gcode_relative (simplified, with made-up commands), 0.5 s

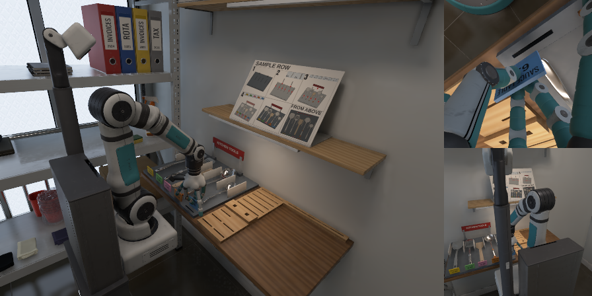R 344 45 61, 0 -1 -100, 100 0 0, 2, tips 0 -9 146, 94 -31 143, 6 7 148, -6 7 147, -95 -31 143. Base. Camera -200 -707 748, 62 67 -41, 75 -66 6

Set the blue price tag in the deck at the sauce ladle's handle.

G91 G1 X4.2 Y22.7 Z-6.1 A-0.1 B-0.2 C0.0 S0.0
